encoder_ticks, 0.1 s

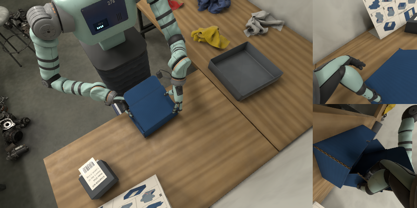R joints -1 30 -33 120 9 -23 -51, 428 -111 954, 96 -5 -27, 7 99 7, 0, tips 12 28 104, 18 37 104, 4 43 102. L joints 36 12 -19 99 67 -114 78, 486 56 982, -25 -31 -92, -97 10 23, 79, tips 12 6 104, 18 -85 105, 3 -85 105. Torso joints 339. Base. Camera 791 -159 1710, -41 19 -89, 53 84 -6
2037,2393,1678,3411,2153,1790,1463,0,12,28,104,18,37,104,4,43,102,2459,2190,1831,3171,2805,746,2930,79,12,6,104,18,-85,105,3,-85,105,339,0,0,2048

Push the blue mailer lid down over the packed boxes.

2039,2393,1676,3406,2154,1788,1464,0,16,47,97,15,23,97,4,43,102,2472,2198,1830,3125,2852,775,2988,81,12,8,104,17,-86,106,3,-86,105,340,0,0,2048
